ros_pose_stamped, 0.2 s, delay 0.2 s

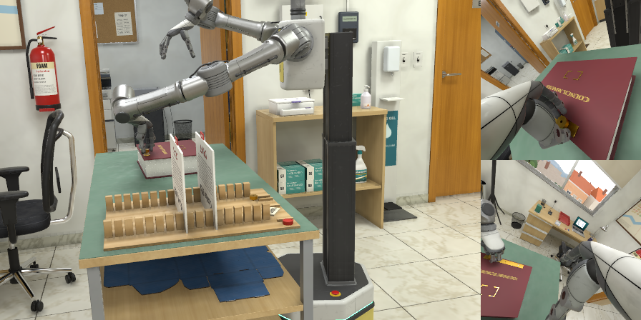R 556 78 1284, 0 0 -100, 100 0 0, 104, tips 9 -10 133, 25 112 135, 7 113 135, -11 113 131. L 656 344 948, -1 1 -100, 22 98 0, 28, tips 15 -28 134, 26 -73 135, 7 -72 135, -11 -43 71. Base. Camera 211 2231 1333, 5 -97 -23, -100 -4 -3
right_pose: {position: {x: 0.5558, y: 0.0780, z: 1.2840}, orientation: {x: 0.707, y: 0.707, z: -0.001, w: 0.001}}
right_gripper: {position: 0.1037}
right_thumb: {thumb_x: 0.0088, thumb_y: -0.0100, thumb_z: 0.1331}
right_index: {index_x: 0.0249, index_y: 0.1122, index_z: 0.1349}
right_middle: {middle_x: 0.0065, middle_y: 0.1127, middle_z: 0.1353}
right_ring: {ring_x: -0.0114, ring_y: 0.1131, ring_z: 0.1313}
left_pose: {position: {x: 0.6563, y: 0.3438, z: 0.9478}, orientation: {x: -0.108, y: -0.994, z: -0.002, w: 0.008}}
left_gripper: {position: 0.0280}
left_thumb: {thumb_x: 0.0149, thumb_y: -0.0281, thumb_z: 0.1339}
left_index: {index_x: 0.0258, index_y: -0.0726, index_z: 0.1352}
left_middle: {middle_x: 0.0070, middle_y: -0.0720, middle_z: 0.1353}
left_ring: {ring_x: -0.0111, ring_y: -0.0435, ring_z: 0.0714}
base: {forward: 0.0000, left: 0.0000, turn_left: 0.000}

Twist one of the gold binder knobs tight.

right_pose: {position: {x: 0.5575, y: 0.0757, z: 1.2832}, orientation: {x: 0.707, y: 0.707, z: -0.001, w: 0.000}}
left_pose: {position: {x: 0.6573, y: 0.3413, z: 0.9480}, orientation: {x: -0.103, y: -0.995, z: 0.003, w: 0.003}}
left_gripper: {position: 0.0180}
left_thumb: {thumb_x: 0.0152, thumb_y: -0.0291, thumb_z: 0.1340}
left_index: {index_x: 0.0258, index_y: -0.0659, index_z: 0.1352}
left_middle: {middle_x: 0.0070, middle_y: -0.0639, middle_z: 0.1353}
left_ring: {ring_x: -0.0111, ring_y: -0.0432, ring_z: 0.0707}
